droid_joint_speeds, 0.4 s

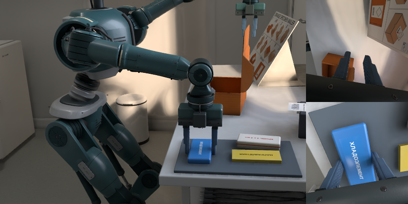R joints 107 61 -122 76 -78 77 -86, 499 -456 852, -2 0 -100, 99 13 -2, 58. L joints 122 32 -118 61 -56 93 -66, 563 249 1049, -2 -11 -99, 100 -1 -2, 28. Torso joints 312. Base. Camera 693 -1413 1296, -30 90 -30, 95 30 -5

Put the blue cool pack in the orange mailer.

[0.18, 0.00, -0.07, 0.02, 0.05, 0.10, 0.00, 0.50, 0.00, 0.01, 0.00, 0.01, 0.00, 0.00, 0.00, 0.75, -0.001, 0.000, 0.000, 0.000]
